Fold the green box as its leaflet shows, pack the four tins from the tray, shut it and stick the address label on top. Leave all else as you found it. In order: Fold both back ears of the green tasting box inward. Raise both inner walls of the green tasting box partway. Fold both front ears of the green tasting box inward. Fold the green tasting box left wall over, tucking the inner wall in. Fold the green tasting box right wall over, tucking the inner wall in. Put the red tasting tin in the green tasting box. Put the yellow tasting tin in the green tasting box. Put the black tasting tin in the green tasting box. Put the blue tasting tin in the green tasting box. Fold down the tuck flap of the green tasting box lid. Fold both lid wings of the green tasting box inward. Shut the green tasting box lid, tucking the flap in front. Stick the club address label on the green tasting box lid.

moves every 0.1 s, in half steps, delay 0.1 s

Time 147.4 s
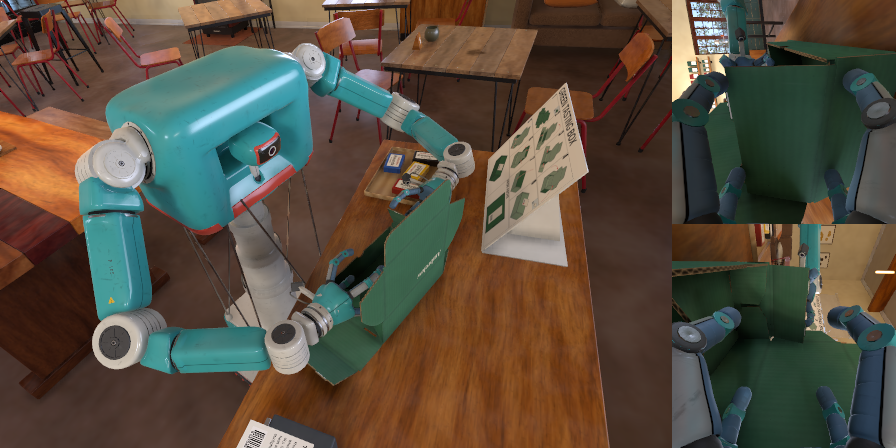C542 R500649377566507575556428458093t500447623i554500623m500553624r446500623e394643345 L532649416437529428460568562116t500567623i564500624m500438623r435500623e536632520

L499508498500500500500t500496500i496500500m500504500r505500500e502498499
L499506498t500496500i495500500m500505500r506500500
Rt500496499 L499506498502500499500t500495500i495500500m500505500r506500500
Rr493500498 L499506498t500495500i495500500m500505500r506500500
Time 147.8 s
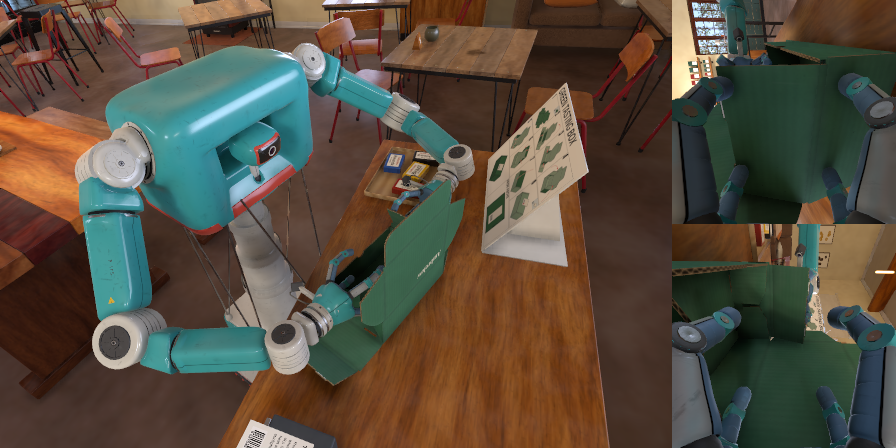C542 R500649377566507575556428458093t500447623i554500623m500553624r446500624e394643345 L532651416437528428460568562106t500562623i559500623m500443623r439500623e536632520

L499508498503500496500t500496500i495500500m500505500r507500501
L495508496509500488500t500496500i494500500m500505500r507500501
L493506492520500478500t500496500m500505500r507500501
L491506491525500475500t500496500i494500500m500505500
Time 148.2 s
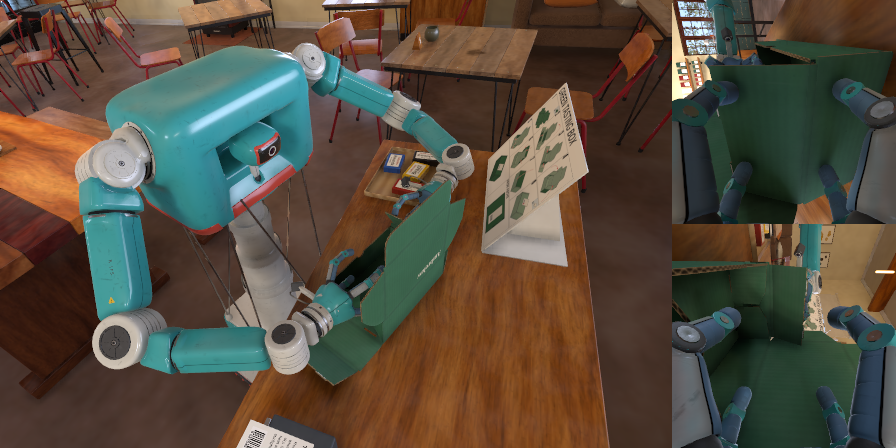C542 R500649377566507575556429458093t500447623i554500623m500553624r447500623e394643345 L531652415439536430465567565095t500557623i554500623m500449623r444500623e537631520

L492508493524500473500t500496500i494500500m500505500r506500500
L492510493524500473500t500496500m500505500
L494510494524500473500t500496500i494500500m500505500r505500500
L494508494524498473500t500496500m500505500r506500500
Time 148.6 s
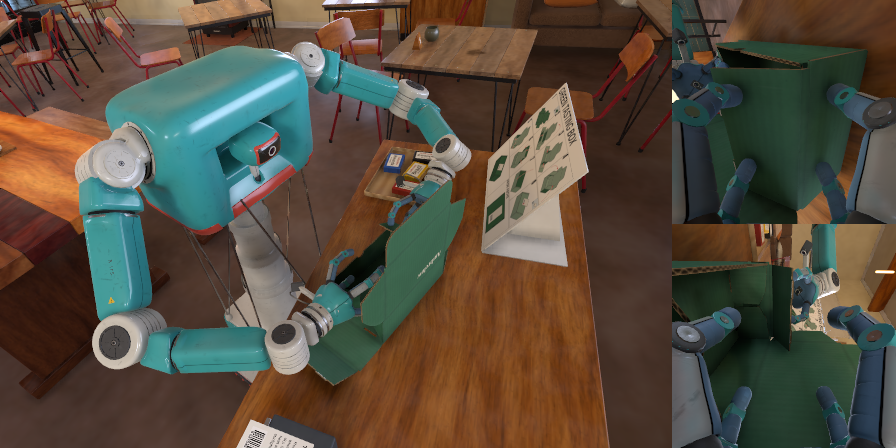C542 R500649377566507575556429458093t500447623i554500623m500553624r447500623e394643345 L530655414449560439477559577085t500552623i551500623m500454623r448500623e542622518

Rt500495500 L494510494523498471500t500496500i494500500m500505500
L497510495523498471500t500496500i494500500m500505500r501500500
Rr492500498 L497510495524498473500i494500501m500505500e513458465
L497510495524496473500t500496500i494500501m500505500r498500500
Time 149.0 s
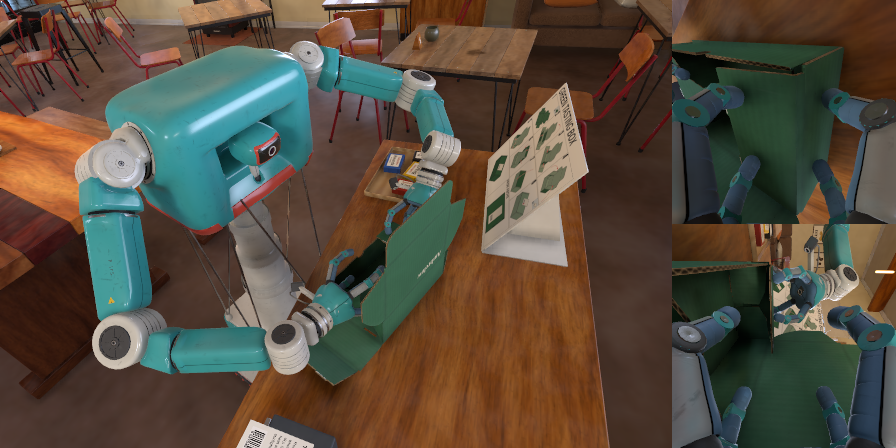C542 R500649376566507575556429458094t500446623i554500623m500553624r447500623e394643345 L529657414464579450487548587074t500547623i550500622m500460623r453500623e546613513

L497510495523496471500t500495501i494500501m500505500
L497510495525496470500t500495500m500505500
L498510496526496472500t500495500i495500500m500505500
Rt500497499 L498510496526496472500t500495500i495500500m500505500
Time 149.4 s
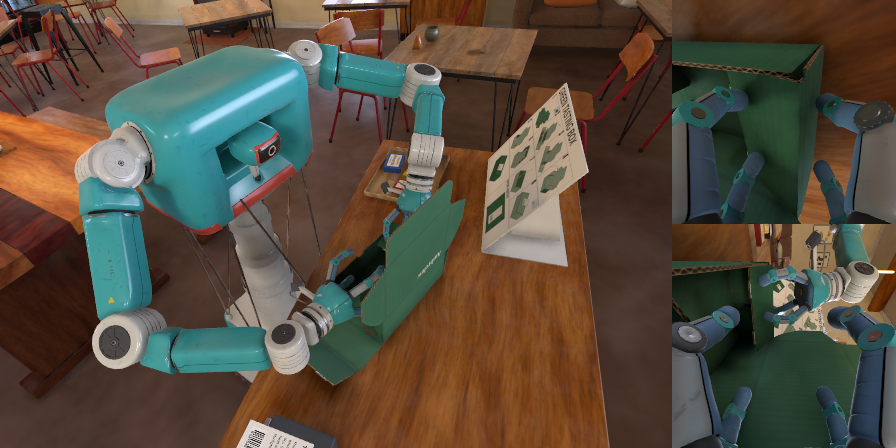C542 R500649377566507575556429458094t500446623i554500623m500553624r447500623e394643345 L529660413484592465493534594063t500542623i546500623m500465623r451500623e547606504

L499510498522496474500t500495500i495500500m500501500
L500506500514498483500t500495500i495500500
Lt500495500i495500500m500499500
L502500499t500495500i495500500
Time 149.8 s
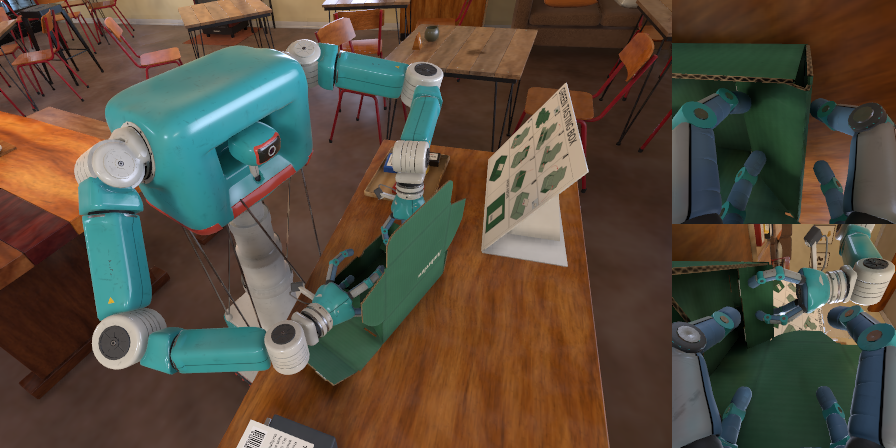C542 R500649376566507575556429458093t500447623i554500623m500553624r447500623e394643345 L529662413499597478495522597056t500536623i543500623m500467623r451500623e546602495

Rr491500499 Lt500495500i495500500
L502500499502500499500t500495500
L500504500504498491500t500501500
Rr492500498 L499506503508496482500i499500500
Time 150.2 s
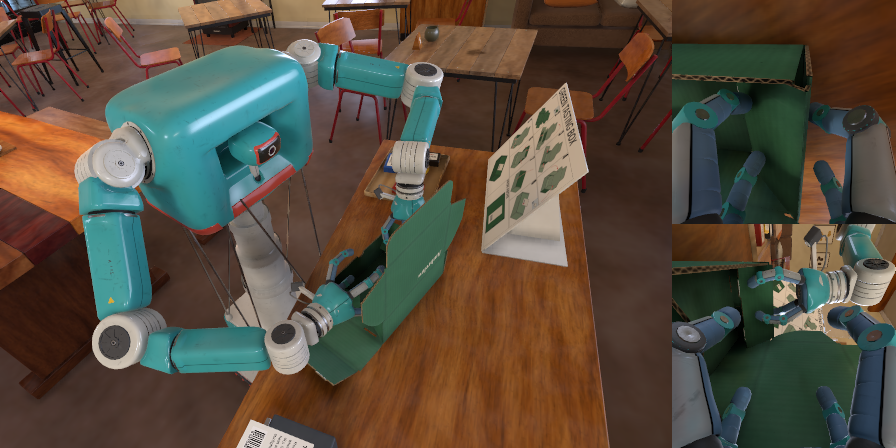C542 R500649377566507575556428458093t500446623i554500623m500553624r446500624e394643345 L529662413500598479495521598052t500532623i543500623m500467623r451500623e546602494

L497508504511496478500t500489496i484500497m500516495r517500498
Rr493500498 L496510505511498478500t500477491i469500490m500530487r533500493
L498512508508498486500t500471486i458500482m500538478r542500485
L497510511t500479489i470500486m500530482r529500488
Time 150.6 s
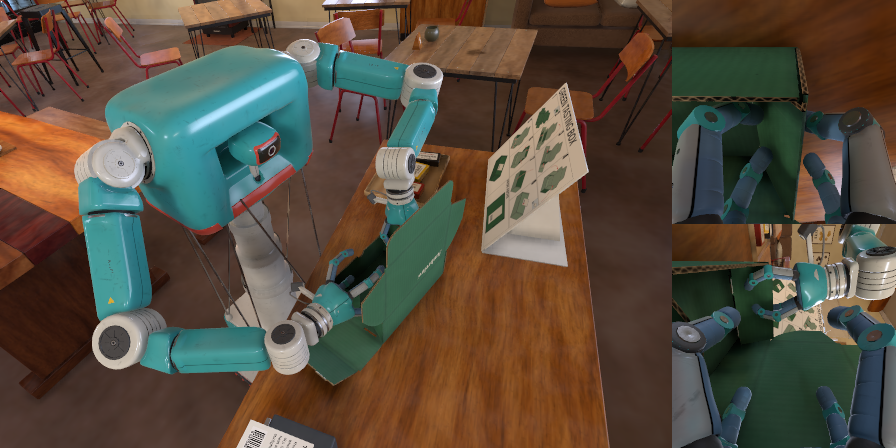C542 R500649376566507575556429458093t500446623i554500623m500553624r446500623e394643345 L528664414515598485495515599028t500522620i525500619m500480619r473500620e545601489

Rt500496500 L496514514t500477489i476500488m500529483r520500491
L493518516r518500492
L493522516t500481490m500527483
Rt500497500 L493526516
